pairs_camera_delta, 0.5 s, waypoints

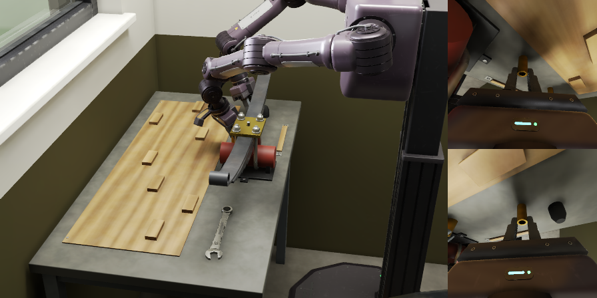R 109 -131 2221, 39 89 24, 49 -42 77, 21. L 37 -43 2060, 38 68 62, -50 -41 76, 21. Base. Camera 988, -1 -88 -48

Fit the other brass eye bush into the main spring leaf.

R: position x=-20 y=-62 z=-11 rotation rx=+3.8 ry=-4.6 rz=+6.2 grip=-21 | L: position x=-30 y=-25 z=-59 rotation rx=-3.8 ry=+0.4 rz=+8.5 grip=-21 | base forward=+1 left=+0 turn_left=+0.0
